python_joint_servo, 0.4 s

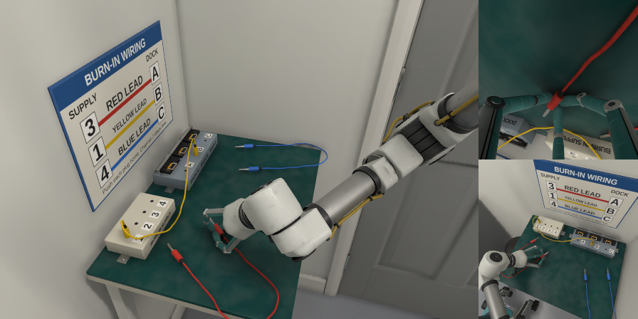R joints 14 33 -57 102 -9 -83 4, 535 -250 13, 52 -35 -78, 57 82 0, 9, tips 0 -16 199, 5 5 197, -8 5 198. Torso joints 505. Base. Camera 319 288 669, 22 -76 -60, -96 -28 0
arm.servo_j([0.252, 0.580, -0.992, 1.783, -0.158, -1.452, 0.061])
arm.gripper.move(0.009)
arm.move_thumb(0.000, -0.016, 0.199)
arm.move_index(0.005, 0.005, 0.197)
arm.move_middle(-0.008, 0.005, 0.198)
torso.move(0.505)
base.move(0.000, 0.000, 0.000)

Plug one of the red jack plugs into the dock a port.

arm.servo_j([0.232, 0.580, -1.022, 1.798, -0.291, -1.467, 0.101])
arm.gripper.move(0.000)
arm.move_thumb(0.000, -0.002, 0.194)
arm.move_index(0.006, -0.005, 0.196)
arm.move_middle(-0.006, -0.005, 0.196)
